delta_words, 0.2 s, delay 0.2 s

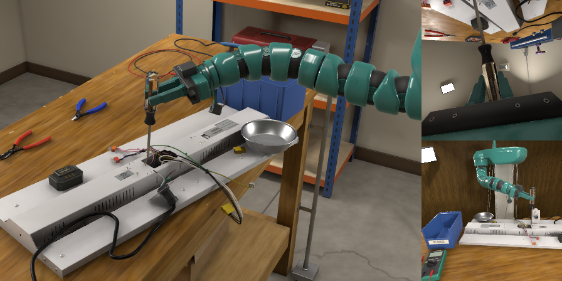R -112 580 1222, -91 26 -34, 36 5 -93, 25. Camera 808, 2 49 87, 100 -3 0

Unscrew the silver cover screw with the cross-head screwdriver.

R left 18 up 3 near 1 tipnear 1 cw 18 tipright 5 close 25
